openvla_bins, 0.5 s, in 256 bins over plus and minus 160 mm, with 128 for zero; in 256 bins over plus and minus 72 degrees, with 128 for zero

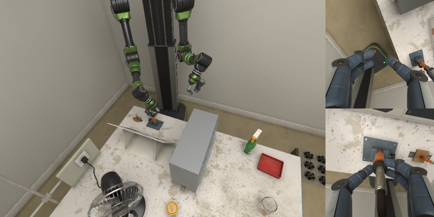R -77 44 1316, 7 67 74, -98 -8 17, 20, tips 0 -20 145, 12 17 145, -12 17 145. L 221 -121 1200, 9 66 75, -82 47 -31, 23, tips 0 20 145, 12 -19 146, -12 -19 146. Base. Camera 1915, -10 -66 -74

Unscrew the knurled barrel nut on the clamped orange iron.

128 127 129 116 55 52 10 128 128 128 128 128 128 128 128 129 128 128 128 128 128 128 46 128 128 128 128 128 128 128 128 128 128 128 128
